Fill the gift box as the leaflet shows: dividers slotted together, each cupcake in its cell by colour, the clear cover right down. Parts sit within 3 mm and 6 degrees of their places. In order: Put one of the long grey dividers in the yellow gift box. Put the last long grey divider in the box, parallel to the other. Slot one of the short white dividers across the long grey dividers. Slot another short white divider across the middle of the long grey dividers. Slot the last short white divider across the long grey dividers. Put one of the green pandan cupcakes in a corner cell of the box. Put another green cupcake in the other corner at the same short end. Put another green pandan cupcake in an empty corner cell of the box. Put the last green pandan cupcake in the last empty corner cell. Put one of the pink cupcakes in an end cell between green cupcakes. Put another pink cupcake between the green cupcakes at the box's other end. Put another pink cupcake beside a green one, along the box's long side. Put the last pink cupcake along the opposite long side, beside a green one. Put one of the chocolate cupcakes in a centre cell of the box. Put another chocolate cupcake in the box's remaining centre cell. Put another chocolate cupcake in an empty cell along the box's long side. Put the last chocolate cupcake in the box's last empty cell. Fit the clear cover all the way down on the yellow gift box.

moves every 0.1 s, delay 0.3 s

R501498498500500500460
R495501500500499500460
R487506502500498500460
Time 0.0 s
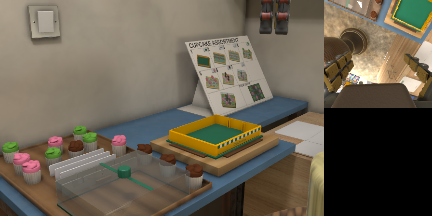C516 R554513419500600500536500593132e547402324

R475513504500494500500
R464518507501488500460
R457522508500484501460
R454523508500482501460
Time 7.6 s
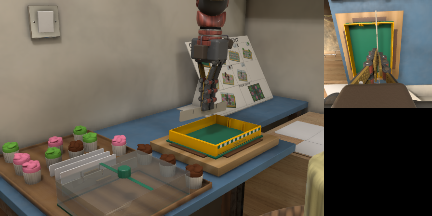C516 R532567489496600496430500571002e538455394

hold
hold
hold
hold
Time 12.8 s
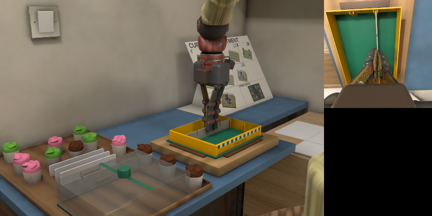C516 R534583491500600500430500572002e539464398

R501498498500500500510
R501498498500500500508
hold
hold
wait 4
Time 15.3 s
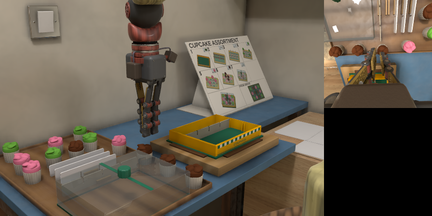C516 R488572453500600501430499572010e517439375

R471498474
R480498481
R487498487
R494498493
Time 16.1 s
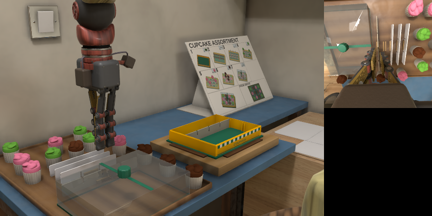C516 R466572435500600501430500572010e506434365

R499502502497500497500
R498507504495500495500
R497512503493500493500
R499514501493500492500
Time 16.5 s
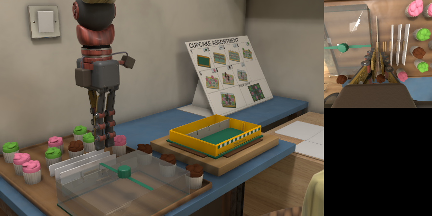C516 R466572435500600499430501572010e505435365

R500514500494500494500
R501515498496500496500
R503513496
R503511495
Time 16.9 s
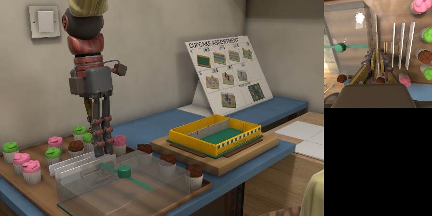C516 R465578437511599489431515571010e500444372

R502508497
R501508498
R501508499
R501507499
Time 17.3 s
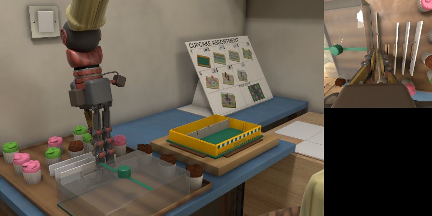C516 R466584436513598486432519570010e498449375

R501504499
R500502498500500501490
R500500498502500502500
R501499499503500502500
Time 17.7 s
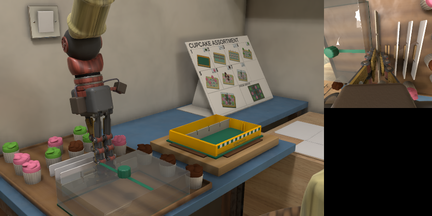C516 R466589436513598486432519570010e497452376

R501497499503500503500
R501498498503500503500
hold
R501498499501500501500
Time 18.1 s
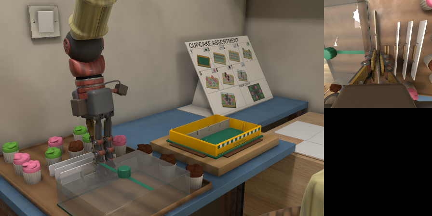C516 R466589436511599489431515571009e498451376

hold
hold
R500493499
R500487500
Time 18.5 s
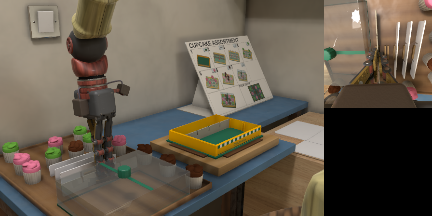C516 R466589436508599491431512571002e499449375

R500480500
R501475500
R505465502
R512458506
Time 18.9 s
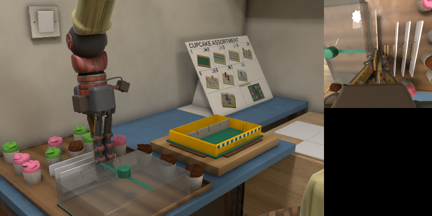C516 R466586436508599491431512571002e499448374

R525464513
R537478519
R543491524500500501500
R544497525501500502500
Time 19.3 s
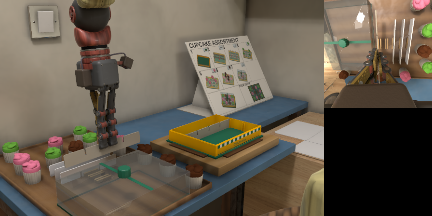C516 R468573438508599492431511571002e503440370

R545499524501500502500
R545497524502500502500
R545497524502500502500
R545498524502500502500
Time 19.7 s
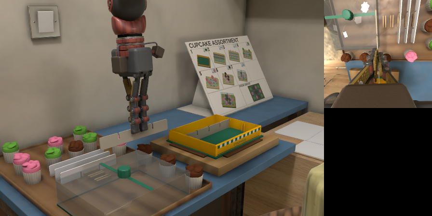C516 R485568448506599492431510571002e513438374

R545499525502500502500
R544498525502500502500
R544498524502500502500
R545498524502500502500
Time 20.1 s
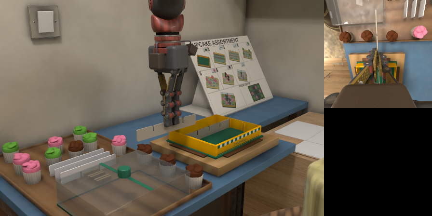C516 R505568459502600493430506571002e524440379

R544498524502500502500
R542498523502500502500
R537500520
R531501516
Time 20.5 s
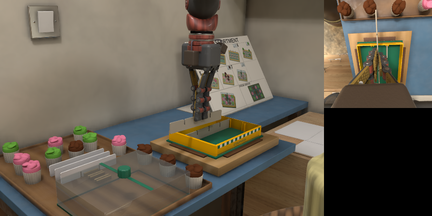C516 R527568472498600496430502571002e535444385

R520503510
R512505505
hold
R501500499
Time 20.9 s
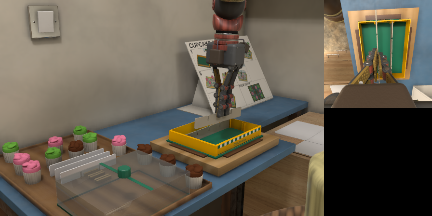C516 R540569480496600496430500571002e543449390

hold
R501498498
hold
hold
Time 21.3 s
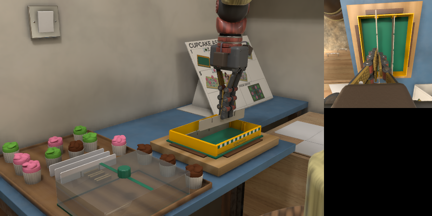C516 R543571482497600497430500571002e545451391

hold
R500499499
R500501499
R501503499
R501503499
R501503498
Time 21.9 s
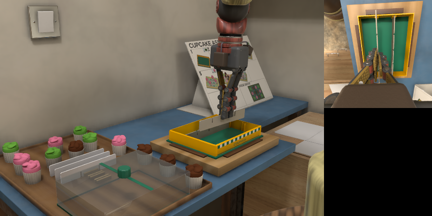C516 R543571482497600497430500571002e545451391

R500503498
R500503498
R501503499
R502502500
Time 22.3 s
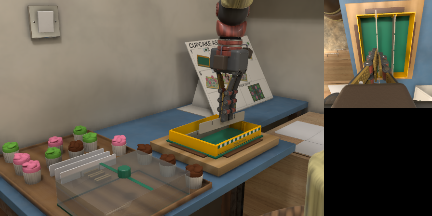C516 R543573482497600497430500571002e545453392

R503501501
R502500501
R502500500
R501499499501500500500
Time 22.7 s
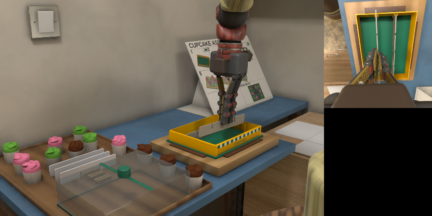C516 R543575482497600497430500571002e545454392

R501500499502500499500
R501500499
R501501499501500498500
R501502499
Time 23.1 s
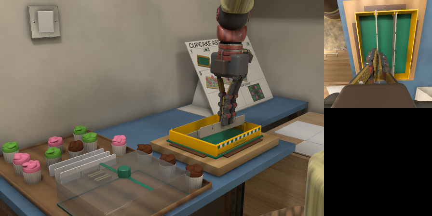C516 R544576483497600497430500571002e545455393

R500503498502500499500
R500504498
R500505498
R500504498500500500500
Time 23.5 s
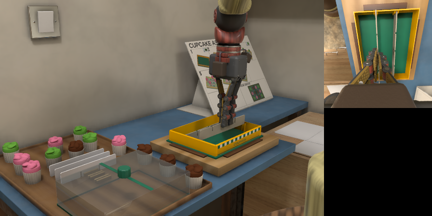C516 R544577482499600499430500572002e544454392

R500503498
R500504498
R500504498
R500503498
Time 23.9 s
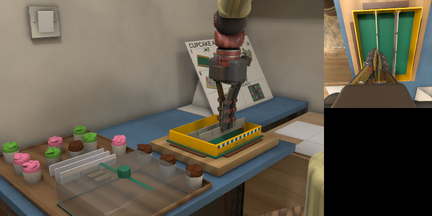C516 R544579482500600500430500572002e544455392

R500503498
R501503498
R501503499
hold
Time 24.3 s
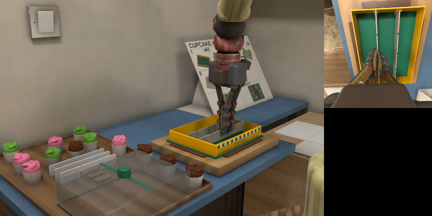C516 R543582482500600500430500572002e544456393

hold
R501498499
hold
hold
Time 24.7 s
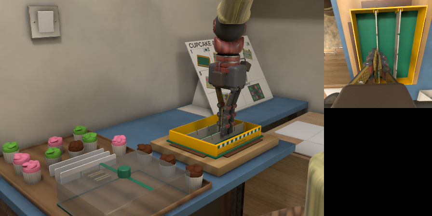C516 R543583482500600500430500572002e544457394

hold
R500498498500500500510
R500498498500500500508
hold
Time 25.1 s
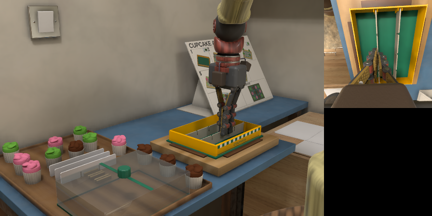C516 R544583482500600500430500572002e544457393

hold
hold
hold
hold
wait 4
